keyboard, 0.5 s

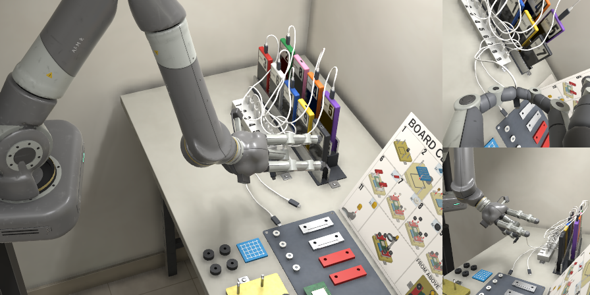R 123 1114 1184, 54 67 51, 84 -47 -26, 0, tips 0 -12 157, 30 124 157, 0 7 160, -30 127 155. Base. Camera 1251, 0 67 74, 100 -1 0

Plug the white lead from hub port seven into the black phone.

> d39 r40 w36 i16 e12 l3
